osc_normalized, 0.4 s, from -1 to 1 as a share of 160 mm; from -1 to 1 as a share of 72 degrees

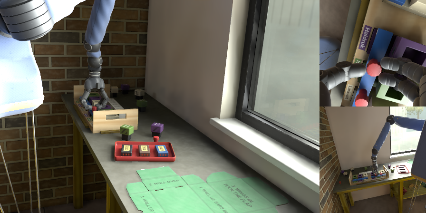R 662 205 932, -1 1 -100, 99 -16 -1, 22, tips 0 -23 159, 15 22 160, -15 22 160. Base. Camera -478 -1319 1518, 71 65 -28, 69 -72 6

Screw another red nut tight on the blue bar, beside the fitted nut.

[0.003, 0.006, -0.009, 0.001, 0.002, -0.255, 0.76, 0.000, -0.018, 0.000, 0.000, 0.004, -0.002, 0.000, -0.024, 0.000, 0.000, 0.000, 0.000]
